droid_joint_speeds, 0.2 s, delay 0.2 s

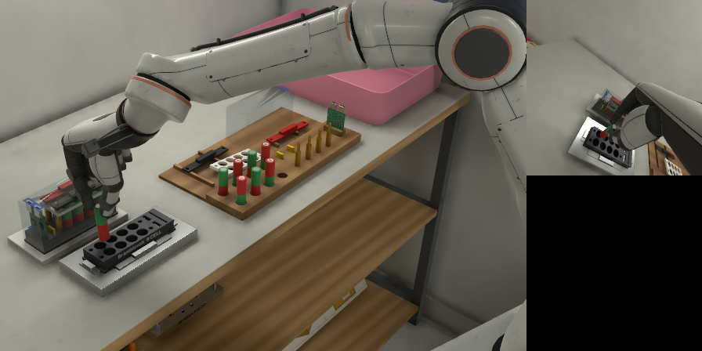R joints -42 25 88 -41 40 37, 623 450 904, 4 1 -100, 96 27 5, 0, tips 16 54 175, 23 87 178, 9 64 89, -14 61 79, -31 60 73. Torso joints 393. Camera -342 787 1604, 70 -47 -54, -54 -84 4

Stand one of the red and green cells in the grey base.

[-0.01, 0.01, 0.06, -0.07, -0.09, 0.15, 1.00, 0.000, 0.000, 0.000, 0.000, 0.000, 0.000, 0.000, 0.000, 0.000, 0.000, 0.000, 0.000, 0.000, 0.000, 0.000, 0.000]
